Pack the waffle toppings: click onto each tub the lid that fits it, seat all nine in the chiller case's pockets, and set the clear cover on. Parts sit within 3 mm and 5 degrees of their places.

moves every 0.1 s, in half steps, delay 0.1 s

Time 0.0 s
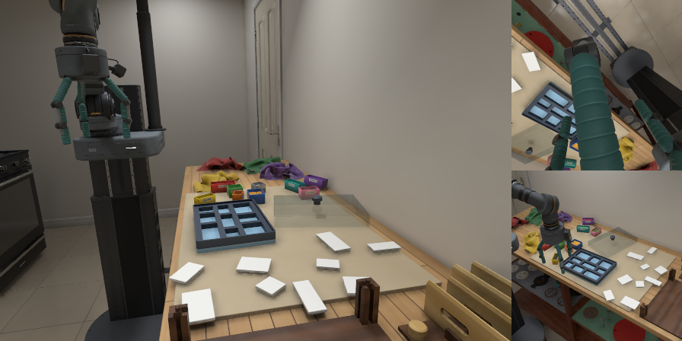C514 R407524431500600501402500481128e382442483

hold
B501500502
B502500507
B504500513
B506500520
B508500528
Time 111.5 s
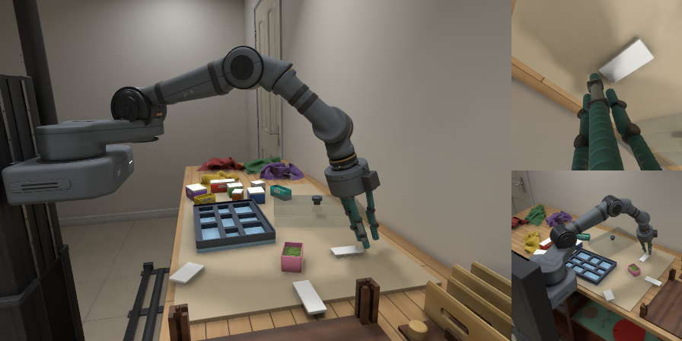C514 R567590430530595504405530494030e497486435

R474492489502526520517
R472496489502526518500
R472500489502526518517
R472502489500526520500
R474504489500526518512
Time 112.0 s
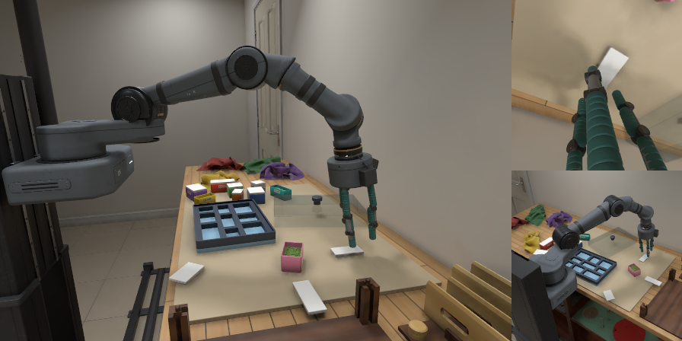C514 R559587427511599501403510521059e500488434

R478504492500522514500
R484504496500516510500
R492504498500508506500
R498504500500502504500
hold
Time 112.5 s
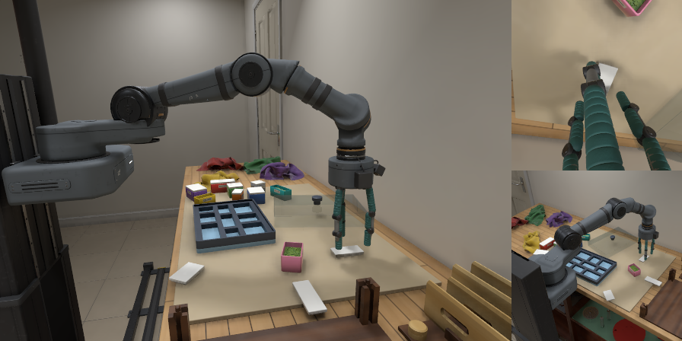C514 R555588426501600500407501536067e501491433

hold
hold
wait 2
R500500502
hold
hold
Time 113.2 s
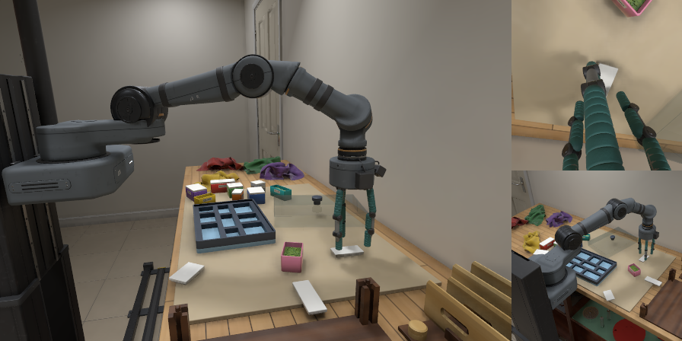C514 R555588426500600500407500536067e501491433

hold
R500512500
R500524500
R500530500
R500528500500500500478
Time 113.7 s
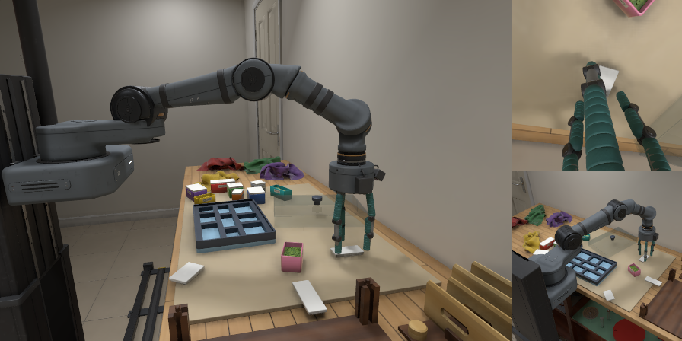C514 R555592426500600500407500536067e502494432

R500518500
R500506500
hold
hold
hold
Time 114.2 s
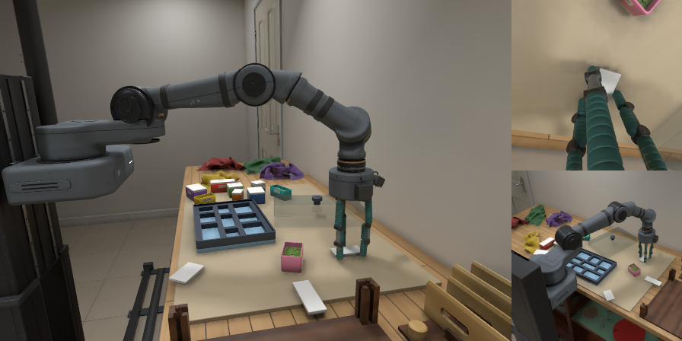C514 R555595426500600500407500536052e502496432

R500484500
R498464502500498500500
R486442512500494498490
R470430523500492500500
R449430539500490502500
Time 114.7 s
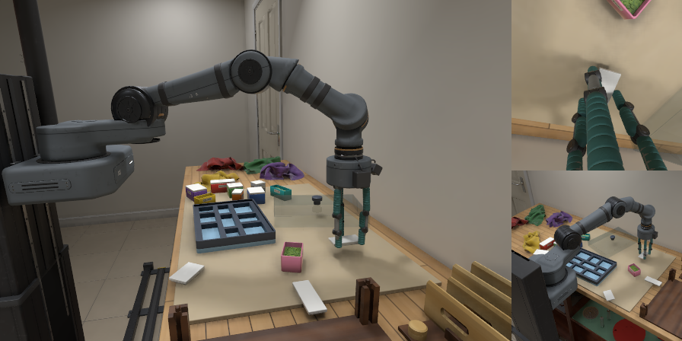C514 R552583428501600500405501532051e498484435

R435442553500490502500
R425456561498490502500
R421466564498490504500
R419474566500488504500
R419482564500488502500
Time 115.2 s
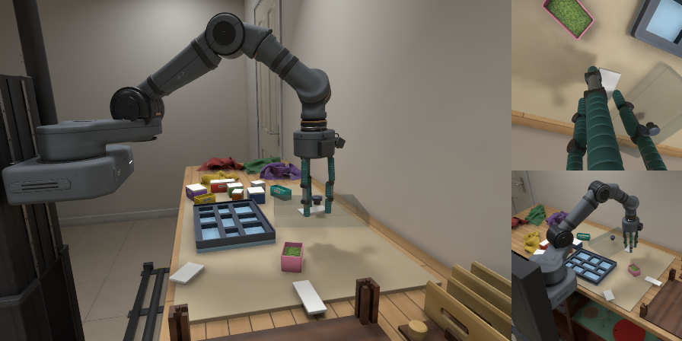C514 R535572442501600500403501524051e486467446

R419486564500490502500
R417490566500490502500
R417494566500488502500
R419496566500488502500
R419496566500490504500
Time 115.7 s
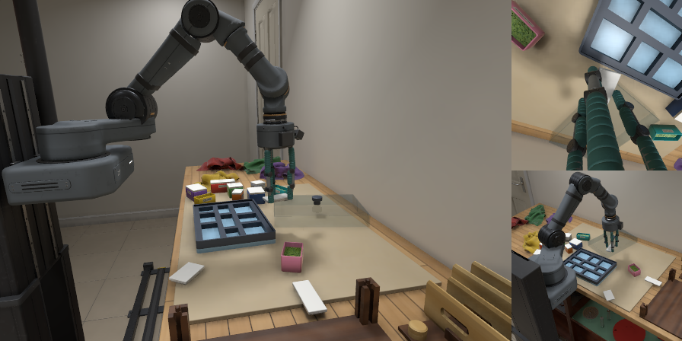C514 R510569462501600500401501512051e467453461

R419498566500490502500
R419500566500488502500
R417502568500488502500
R417502566500490502500
R419502566500490502500
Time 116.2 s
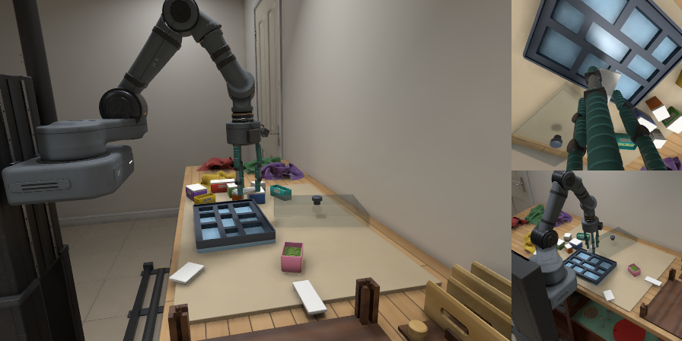C514 R489569478501600499400501503051e455449471

R419504566500488502500
R417506566500488500500
R417508566502490500500
R419510566502490502500
R421514566500490502500
